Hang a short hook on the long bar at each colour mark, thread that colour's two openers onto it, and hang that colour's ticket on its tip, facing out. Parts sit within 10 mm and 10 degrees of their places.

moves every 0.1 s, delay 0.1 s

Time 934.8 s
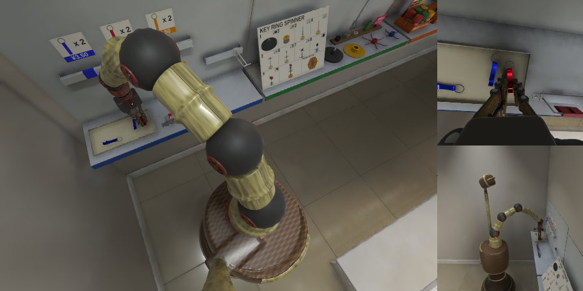C563 R409698381502600504584496554011e471564322

R502478495510519518500
R503478495512524524500
R504479494512527528500
R504479495511526529500
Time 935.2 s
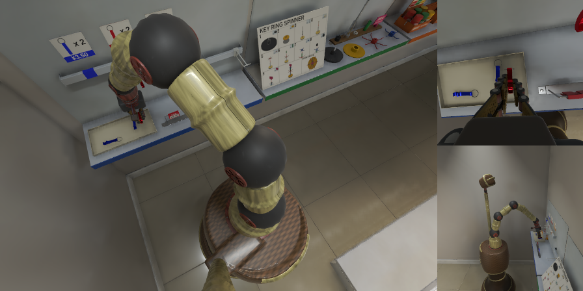C563 R409689379476594523595518526011e484552311

R503483496508520524500
R502487497504514518500
R501490498502510514500
R503491498503510513500
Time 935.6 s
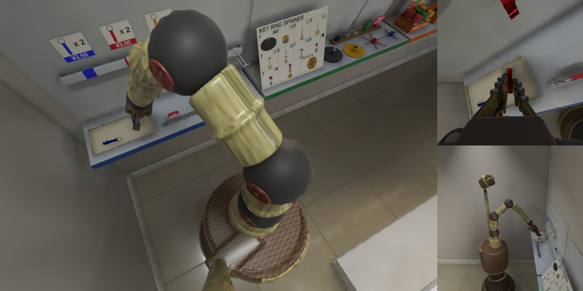C563 R409684378458582538590543507011e491549305

R504489497503510514500e505497495
R505483496504514522500e507497492
R506477494503518530500
R509474492503522536500
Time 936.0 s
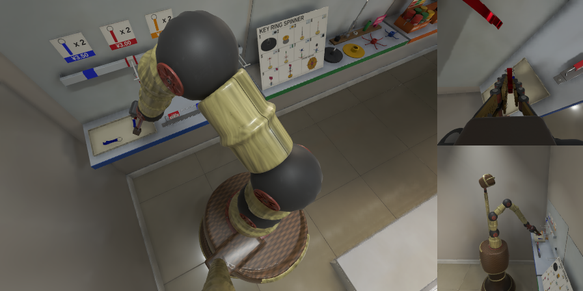C563 R411678376444566551573568493011e496547301

R510470493502523537500
R511469493502524536500
R512468493501525536500
R513468493500524537500
